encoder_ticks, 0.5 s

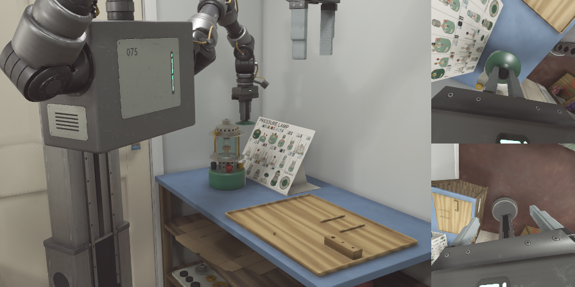R joints 140 -1 -130 69 -76 60 149, 555 -103 605, 0 0 -100, 0 -100 0, 110. L joints 32 126 -109 86 -20 34 -125, -49 788 302, 0 -1 -100, -20 -98 1, 20. Torso joints 891. Base. Camera 832 -853 639, -51 83 -23, 85 52 -2
3642,2037,573,2838,1185,2732,3748,110,2416,3483,804,3024,1824,2435,631,20,891,0,0,2048

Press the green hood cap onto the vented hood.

3642,2035,572,2835,1185,2733,3748,110,2452,3521,681,2907,1868,2565,547,0,891,0,0,2048
